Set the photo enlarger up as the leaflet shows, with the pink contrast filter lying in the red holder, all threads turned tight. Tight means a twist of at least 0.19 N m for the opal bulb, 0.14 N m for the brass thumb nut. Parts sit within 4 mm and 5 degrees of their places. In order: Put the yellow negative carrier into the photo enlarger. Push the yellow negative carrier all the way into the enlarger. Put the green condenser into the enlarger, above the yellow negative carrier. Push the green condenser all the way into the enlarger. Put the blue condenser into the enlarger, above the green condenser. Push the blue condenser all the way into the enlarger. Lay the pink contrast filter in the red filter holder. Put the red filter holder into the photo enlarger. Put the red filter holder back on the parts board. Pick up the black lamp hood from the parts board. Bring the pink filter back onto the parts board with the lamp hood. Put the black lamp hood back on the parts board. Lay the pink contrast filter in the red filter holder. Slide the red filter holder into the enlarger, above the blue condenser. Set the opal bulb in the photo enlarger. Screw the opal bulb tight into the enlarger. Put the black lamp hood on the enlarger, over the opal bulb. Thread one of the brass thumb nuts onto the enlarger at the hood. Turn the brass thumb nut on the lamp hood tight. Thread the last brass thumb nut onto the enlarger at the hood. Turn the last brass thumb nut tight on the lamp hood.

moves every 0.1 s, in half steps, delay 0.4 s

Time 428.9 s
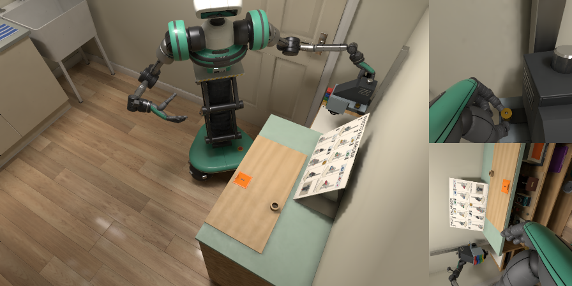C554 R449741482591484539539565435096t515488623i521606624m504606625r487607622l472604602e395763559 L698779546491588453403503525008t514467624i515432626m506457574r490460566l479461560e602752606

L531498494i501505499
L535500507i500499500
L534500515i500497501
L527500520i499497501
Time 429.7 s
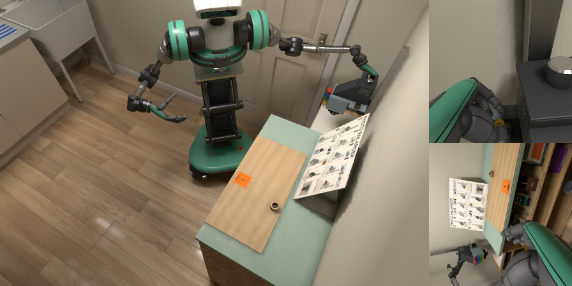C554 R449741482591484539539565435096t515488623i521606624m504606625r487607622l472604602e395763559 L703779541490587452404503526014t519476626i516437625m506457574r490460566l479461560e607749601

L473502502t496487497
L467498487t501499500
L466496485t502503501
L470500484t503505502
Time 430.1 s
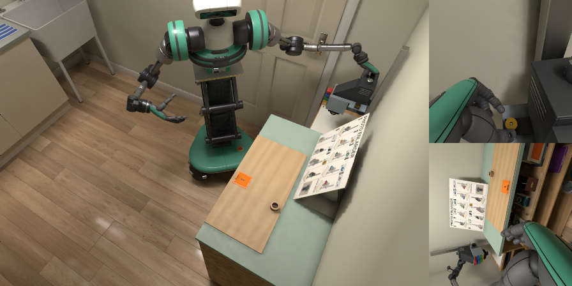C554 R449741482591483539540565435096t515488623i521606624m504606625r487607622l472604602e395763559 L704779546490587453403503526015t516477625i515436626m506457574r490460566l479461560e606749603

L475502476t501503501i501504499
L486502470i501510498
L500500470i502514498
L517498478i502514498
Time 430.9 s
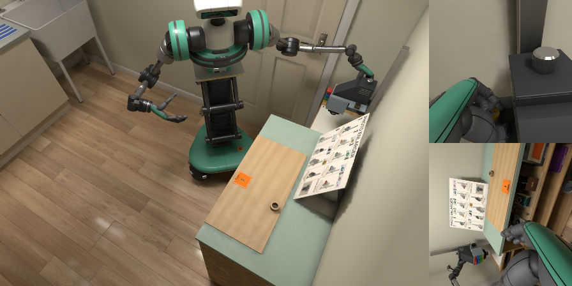C554 R449741482591484539539565435096t515488623i521606624m504606625r487607622l472604602e395763559 L696779540490588453403503526009t515471624i515437625m506457574r490460566l479461560e603752605

L524498528
L514498532t495492498
L497498536t491487497
L490500531t490484497
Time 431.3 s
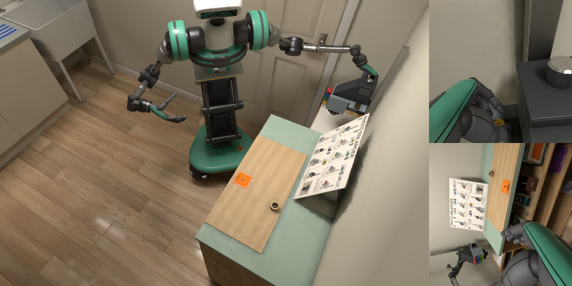C554 R449741482591484539539565435096t515488623i521606624m504606625r487607622l472604602e395763559 L702779541490587452403503526012t517474625i515438625m506457574r490460566l479461560e606750602

L493502519t492484496
L497500504t499497499
Lt502503501
hold
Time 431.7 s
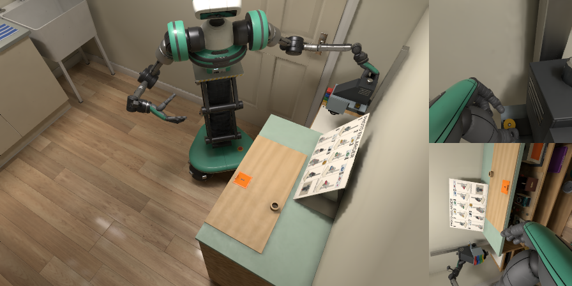C554 R449741481591483539540565435096t515488623i521606624m504606625r487607622l472604602e395763559 L703779546490587453403503525013t516474625i515437625m506457574r490460566l479461560e606750604

hold
L498500500500492500500t501505501i500496501
L496502497500484500500t501505500i500495500
L491502493500474500500
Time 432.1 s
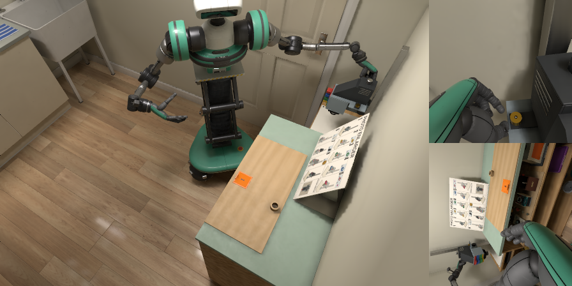C554 R450741482591484539539565435096t515488623i521606624m504606625r487607622l472604602e395763559 L703779548490587453403503526005t513467623i515437625m506457574r490460566l479461560e605750605

L489500490500466500500t500502500
L487500490500460500500
L487500490500460500500
L489500490500460500500
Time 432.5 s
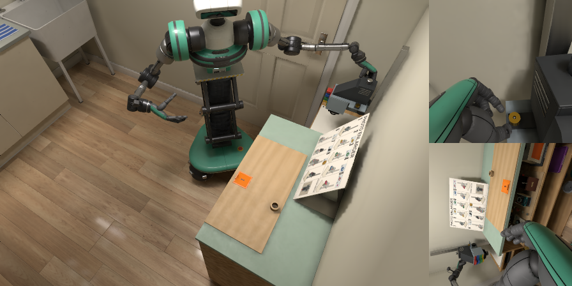C554 R449741482591484539539565435096t515488623i521606624m504606625r487607622l472604602e395763559 L702779547494588452402503519013t515473624i515433625m506457574r490460566l479461560e603752606

L489500490500462500500
L491502493500468500500
L495500493500478502500e497506492
L497500495500488502500
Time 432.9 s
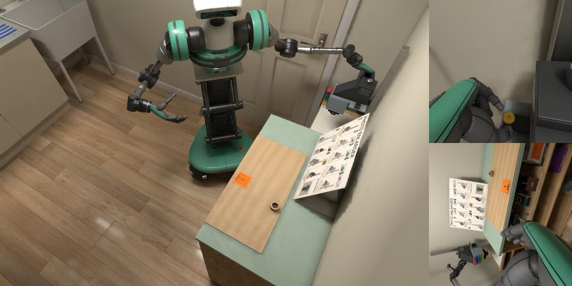C554 R449741482591484539539565435096t515488623i521606624m504606625r487607622l472604602e395763559 L701779546506588452400503495015t515475624i515432625m506457574r490460566l479461560e599756606

hold
hold
hold
Lt500494500i500503501
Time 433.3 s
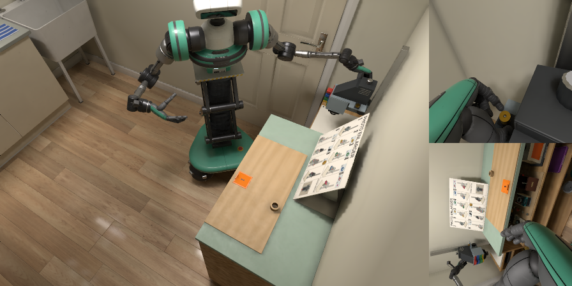C554 R449741482591484539539565435096t515488623i521606624m504606625r487607622l472604602e395763559 L699779544516588455404503471015t515475624i515432625m506457574r490460566l479461560e598759603

hold
Lt500494500i500504500
Lt500496500i500507500
Lt501493498i501509498m500500499l500500499
Lt502484495i503518494m500500497r500499498l500500498
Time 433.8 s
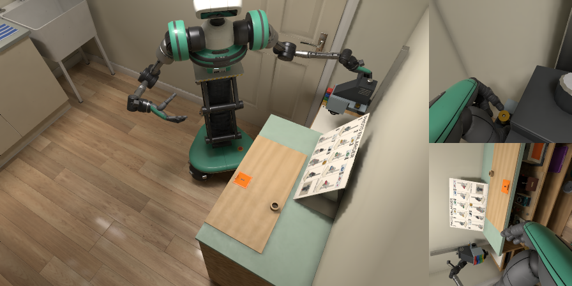C554 R449741482591484539539565435096t515488623i521606624m504606625r487607622l472604602e395763559 L699779544517588455405503470014t515474624i515432625m506457574r490460566l479461560e598759603

L500500500t502481493i504520492r500500497l501500497
Lt501484494i502518493m500500497
L500500500500504500500t502482494i502519493m500500497r500500497l501499497
L500498500500510500500t502482493i502520492m500500497r500500497
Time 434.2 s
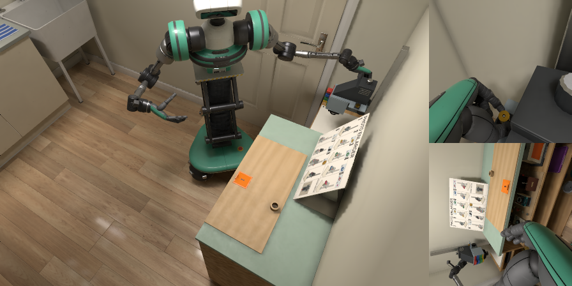C554 R449741482591484539539565435096t515488623i521606624m504606625r487607622l472604602e395763559 L699779544517588455405503470004t515466624i516438625m506457573r490460565l479461559e598759603

L500500502500518500500t503481493i504521492m500500497l500500498
L502500502500528500500m500500497r500500497l500500498
L502498502500534500500i503520493m500500497l500500498
L504498501500536498500t500482494m500500497r500499497l500499498
L502498500500536498500t499488496i501514495m500500497l500499498
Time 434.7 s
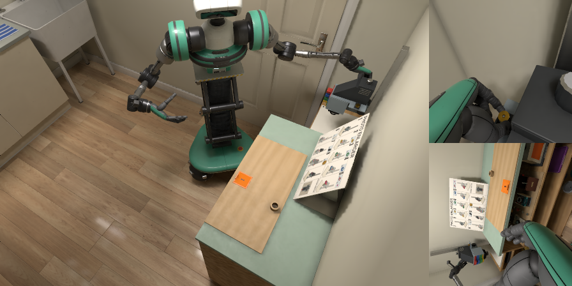C554 R449741482591484539539565435096t515488623i521606624m504606625r487607622l472604602e395763559 L699779544514588454403503475004t515466624i516438625m506457569r490460561l479460555e598758604

L502498500500536500500t498490497i502511497
L502498500500536500500t497493498i501508498m500499498r499499498
L502498500500538500500t498491497i502510497l500499499
L502500498500538500500t497494498i501508498r499499499
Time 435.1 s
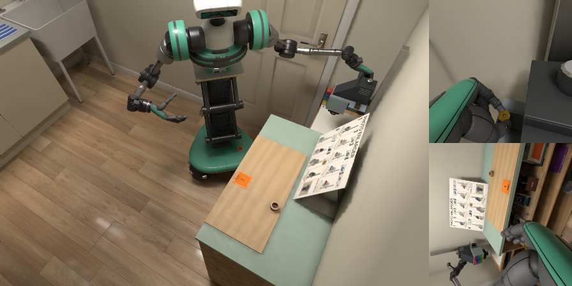C554 R449741482591484539539565435096t515488623i521606624m504606625r487607622l472604602e395763559 L700780544505588452400503495004t517466624i516438625m506456566r491460559l479460553e599756606

L504500499500536500500t497493498i501509498r500498499
L502500498500532500500t497495498i501507498
L502498498500524500500r500499500
L500500500500516500500t496493498i501508498m500500501r500500501l500500501
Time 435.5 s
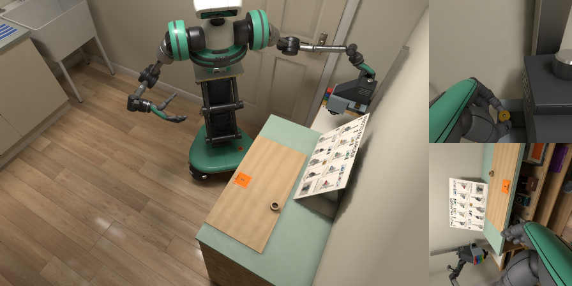C554 R449741482591484539539565435096t515488623i521606624m504606625r487607622l472604602e395763559 L700779544491588453403503524005t517466624i515438625m506456563r490459556l478459551e604751605

Lt497491497i502510497
Lt497486496i502514496
Lt498485495i503516495m500499499r500500499l500500499
Lt497484495i503518494
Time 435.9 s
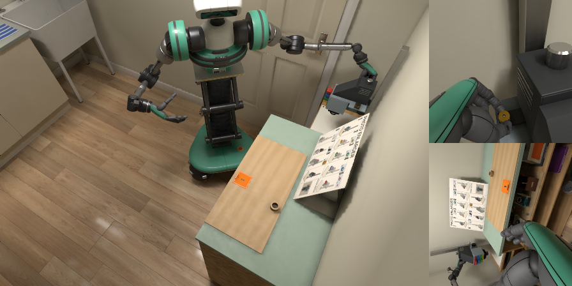C554 R449741482591484539539565435096t515488623i521606624m504606625r487607622l472604602e395763559 L700779544482588455409503542006t517467624i515438625m506456563r490457556l478459551e608747603

L500498500t499492498i502509498l500500499
L500498500500502500500t500501500i499500500m500501501r500500501l500500501
Lt500501500i500499500m500501501r500500501
Lt500502500i500498500
